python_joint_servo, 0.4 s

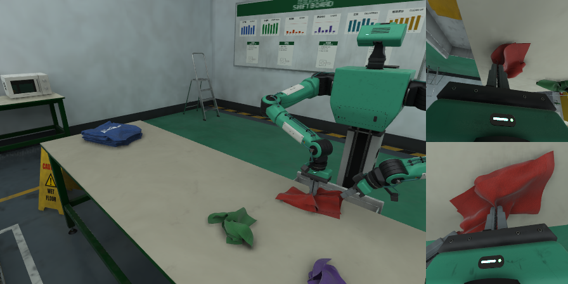R joints 78 17 -100 84 80 -75 -110, 594 -14 857, -1 1 -100, -1 -100 -1, 4. L joints 69 46 -93 101 101 -44 -47, 553 100 877, 0 -63 -78, 100 0 -1, 3. Torso joints 686. Base. Camera 1563 296 1459, -67 -64 -37, -69 72 0
right.servo_j([1.363, 0.291, -1.745, 1.471, 1.396, -1.313, -1.917])
right.gripper.move(0.004)
left.servo_j([1.210, 0.798, -1.630, 1.761, 1.754, -0.774, -0.819])
left.gripper.move(0.003)
torso.move(0.686)
base.move(0.000, 0.000, 0.000)

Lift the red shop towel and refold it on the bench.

right.servo_j([1.327, 0.177, -1.755, 1.360, 1.369, -1.307, -1.902])
right.gripper.move(0.000)
left.servo_j([1.191, 0.873, -1.617, 1.754, 1.778, -0.810, -0.905])
left.gripper.move(0.000)
